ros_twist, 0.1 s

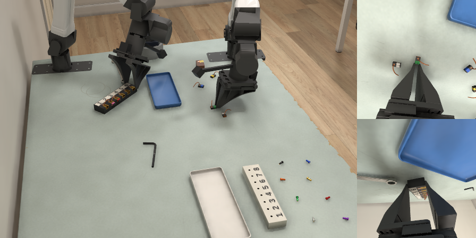R 235 -66 22, 42 -36 -83, 66 75 1, 39. L 373 179 14, 1 -16 -99, -99 -13 1, 9. Camera 1439 -38 731, -81 8 -58, 11 99 -2

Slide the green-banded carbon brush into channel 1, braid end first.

right_twist: {linear: {x: 0.000, y: 0.000, z: 0.000}, angular: {x: 0.00, y: 0.00, z: 0.00}}
right_gripper: {position: 0.035}
left_twist: {linear: {x: 0.020, y: -0.003, z: 0.086}, angular: {x: -0.01, y: -0.08, z: 0.00}}
left_gripper: {position: 0.004}
